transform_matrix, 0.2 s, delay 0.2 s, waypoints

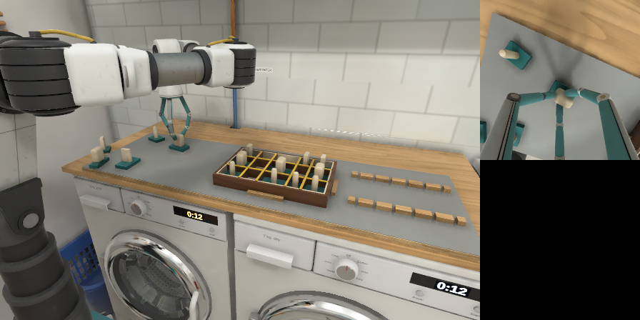R 543 -70 63, 0 0 -100, -12 -99 0, 21, tips 0 -15 198, 16 8 199, -16 8 199. Base. Camera -274 -678 427, 83 36 -43, 39 -92 -2
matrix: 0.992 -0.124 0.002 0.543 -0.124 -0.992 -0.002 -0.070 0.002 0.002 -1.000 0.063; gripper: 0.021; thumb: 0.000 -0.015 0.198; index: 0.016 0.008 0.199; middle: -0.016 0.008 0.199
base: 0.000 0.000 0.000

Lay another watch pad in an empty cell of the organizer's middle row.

matrix: 0.991 -0.136 -0.001 0.543 -0.136 -0.991 -0.001 -0.070 -0.001 0.002 -1.000 0.073; gripper: 0.007; thumb: 0.000 -0.006 0.195; index: 0.001 0.002 0.194; middle: -0.001 0.001 0.194
base: 0.000 -0.001 0.000
